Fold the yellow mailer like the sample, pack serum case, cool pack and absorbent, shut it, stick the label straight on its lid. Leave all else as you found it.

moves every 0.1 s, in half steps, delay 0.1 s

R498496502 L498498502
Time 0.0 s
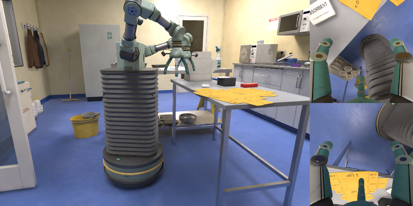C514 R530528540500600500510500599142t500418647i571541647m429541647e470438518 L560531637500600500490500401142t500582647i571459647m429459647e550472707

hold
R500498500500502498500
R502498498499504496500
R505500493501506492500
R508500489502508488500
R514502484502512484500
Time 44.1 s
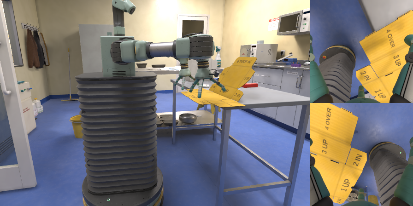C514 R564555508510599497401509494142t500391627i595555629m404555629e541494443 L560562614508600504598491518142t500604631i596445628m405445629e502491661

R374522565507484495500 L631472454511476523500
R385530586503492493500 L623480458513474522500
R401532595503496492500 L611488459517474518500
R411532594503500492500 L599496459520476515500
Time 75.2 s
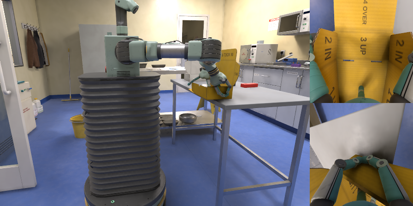C514 R605560529554584506424545547007t500495645i505503644m481512644e554497459 L586562591495596526578487561142t500609627i595445629m404444628e533488616

Rt500517490i478486484m509493495
Rt500514493i481488488m504496498 Lm502505504
Rt500511495i485491492m500498500
Rt500510495i487492493m498499500 Li500499500
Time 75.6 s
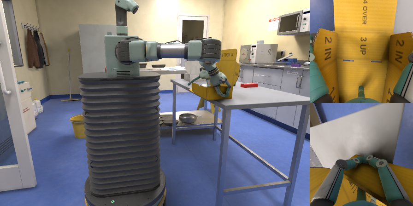C514 R604559529554584506424545547004t500495646i506504646m484510643e554497459 L586562591495596526578487561142t500609627i595445629m404444628e533488616

Rt500508497i490493495m497500501
R499496506t500504498i495497497m499500500 Lm503505504
R499504506t500500499i500500499m502500499 Li499501501
R499512506t500499499i501501499m501501499
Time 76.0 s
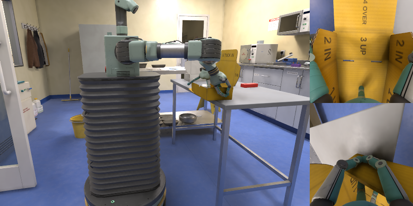C514 R604559529554584506424545547007t500495647i506504647m481510644e554497459 L586562591495596528578486561142t500609627i597443627m404445628e533488615

R499518504t500498499i502502499m499502500
R499522504t500497500i503503500m497502501 Li499501501
R498526502t500489499i508506500m494503501 Li499501501
R498528502500500498500t500488499i509507500m495503502
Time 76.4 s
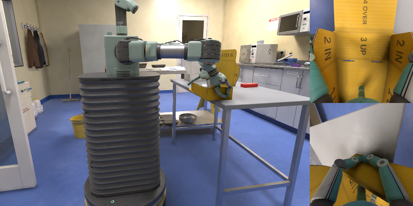C514 R604560530554584507424545547011t500491647i509504646m481511644e554498459 L586562591495596528578486561142t500609627i596445628m404445628e533488615

R498526502501500494500t500489499i508506500m497501502 Lm504505504
R498522500501500490500t500497500i506505500m500500502
R498520498502500486500i503502501m503498501
R498522498502500484500t500502501i503504503m505497501
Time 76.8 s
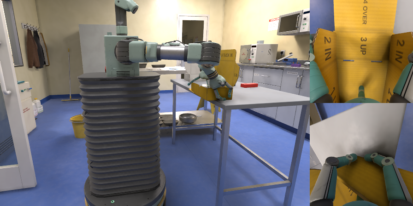C514 R604564530556582507425547547028t500479646i515508644m477513646e554501459 L586562591495596528578486561142t500609627i595445629m404445629e533488615

R500524498502500486500m506497500 Lm503504504
R500526498502500486500t500501500i505506505m505497500e500508502
R499530496502500486500t500501500i505507505e501500504
R499532496i505509505e503494506 Li500500499
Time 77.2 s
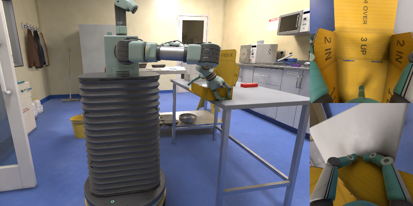C514 R604564531562578508429552547021t500481647i514505644m482510646e554502459 L586562591495596528578486562142t500609627i595445629m404445628e534489615

Rt500502499i502506502m502499499e500504502
Rt500505498i496501499m506497497 Li501499499m505504505
R497534494501500492500t500505498 Li503498497
Li504497497
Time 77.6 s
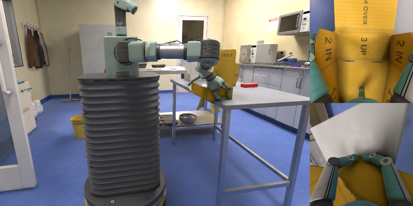C514 R604564531563577508429552548017t500482646i514504644m485509645e555498460 L586562591495596528578486561142t500609627i593447631m403445628e534489614

Rt500503499i498503500m501499500 Li503498497
Rt500502500i499503501m499500501
Rt500501500i500504501
R499530494i501505501m498501501 Lm505504505
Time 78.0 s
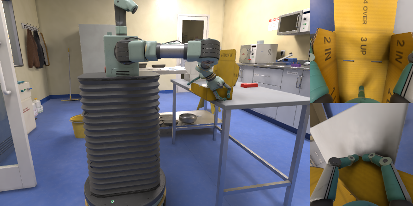C514 R604564531562578508429552548014t500484646i513504644m487507645e555498460 L586562591496596528578486561142t500609627i597444627m404445628e534489615

Rt500500499 Li500500499
Rt500500499i502505502
R499524494499500492500t500494501i507508503m494504502 Li501499499
R499516494498500500500t500477503i522516504m479512503
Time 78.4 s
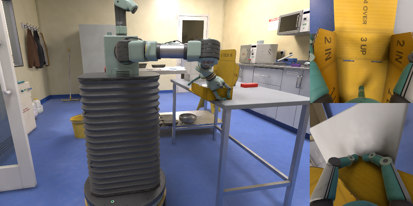C514 R604564531562578508429552548016t500483646i514504644m486508645e555498460 L586562591496596528578486561142t500609627i594446630m404445628e534489615

R501510494497500507500t500462501i536524503m466520501 Li503498497
R501502494497500510500t500468500m468519499 Lm505504505
R501498494498500512500t500477498i543530502
R497498494498500514500i546532499
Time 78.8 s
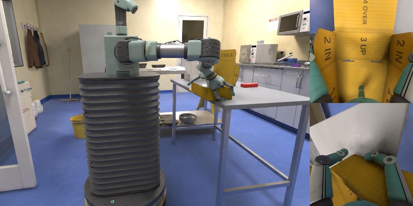C514 R605563531560580508427550547065t500450648i521508643m458524648e555497460 L586562591496596528578486561142t500609627i596444628m404445628e534489615

R497494494498500514500i548533496
R495490495498500514500i546533493
R497474494497502521500i543532491
R497456492496502527500i539530489
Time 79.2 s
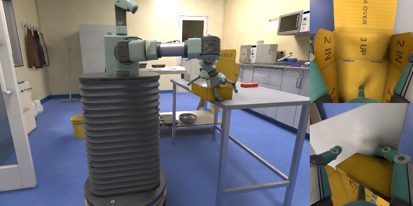C514 R605560531554584507424545546097t500440647i545521644m448530646e555494461 L586562591496596528578486561142t500609627i595445628m404444628e534489615

R489438492495500535500i531526489 Lm505505505
R477420493496498539500i515515492
R463410485496496543500i482489508
R456412474495496545500i475482510
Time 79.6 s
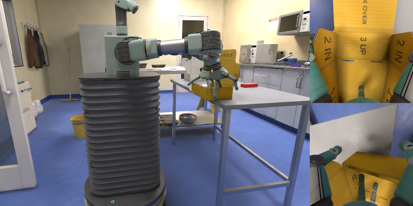C514 R603553529540592504418534545127t500440647i580550636m448530646e555487462 L586562591496596527578486561142t500609627i595445628m405444629e533488615

R459428443496498541500i475482509
R467450412497502533500i486489504 Li502500499
R477468382498508527500
R481480369499510522500 Lt500499502
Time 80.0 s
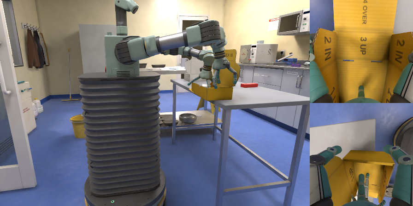C514 R597541523519598502412516544107t500439647i555532646m448530646e553479459 L586562591496596527578486561142t500609627i596444628m405445629e533488615

R486486393499508518500 Li499500501
R490492433499506510500i499500500 Li498501501
R496496470 Lt500498502m503505504
Lt500497502i498501501
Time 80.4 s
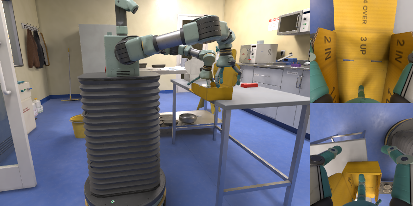C514 R594539506509600502412507547105t500439647i553530647m448530646e548477447 L586562591496596528578486562142t500611626i597444627m405445629e533488615

hold
hold
Lt500497502i502498498
hold
R500500500
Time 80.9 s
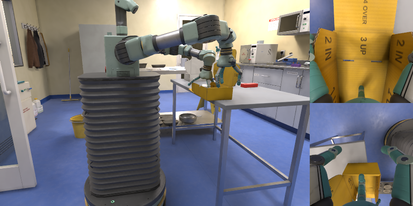C514 R594539504509600501413507548105t500439647i553531647m448530646e548477446 L586562591495596528578486561142t500609627i594446630m405445629e533488615

Lt500498502i501499498
Li501499499
hold
hold
hold
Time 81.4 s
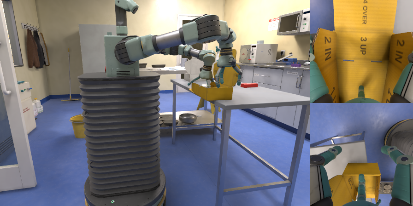C514 R594539504509600501413507548105t500439647i553531647m448530646e548477446 L586562591496596528578486561142t500609627i596444628m405445629e533488615

R532500471501502496500 Lm503505504
R567500446503506492500
R604502436502508488500 Li500501500
R622504450504508483500
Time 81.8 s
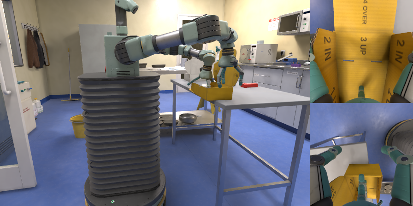C514 R597539501511599502413508549105t500439647i553531647m448530646e548478445 L586562591496596527578486561142t500609627i597444627m404445628e533488615

R629506473503508481500 Li499501500
R627508498503508481500
R598508532502506484500 Li501500499
R559508560 Li503498497
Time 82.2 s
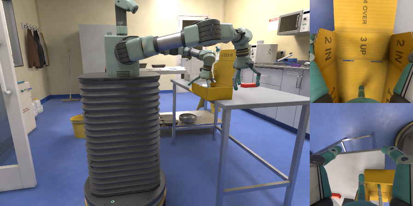C514 R616540495519598503416514553105t500439647i553531647m448530646e550481450 L586562591496596528578486561142t500609627i593446631m404445628e533488615

R505506564501504494500 Li504498496
R459502552502506500500
R423500529503512506500 Li504498497
R403498516501518510500e484482460
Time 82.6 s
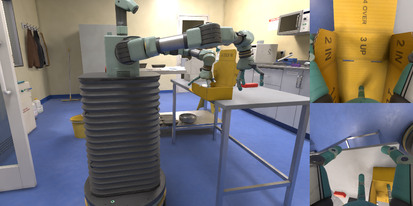C514 R622541503523597503418517555105t500439647i553531647m448530646e553482458 L586562591496596527578486561142t500609627i594446630m404445628e533488615

R396498523502522514500 Li503498497
R401498539502522516500m499500501
R414498561502524514500
R431498583503526510500 Li499501501
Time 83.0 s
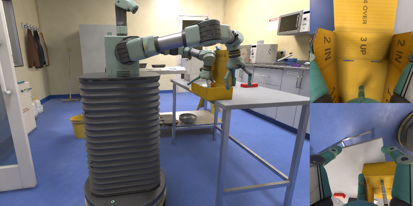C514 R607541506518598502424512564105t500439647i553531647m448529647e551480452 L586562591496596527578486561142t500609627i598444627m405445629e533489615

R456496599505532505500m499503500
R481498608505538503500m499504499 Li499501501
R513498605506542501500m498505499
R538500593506544501500
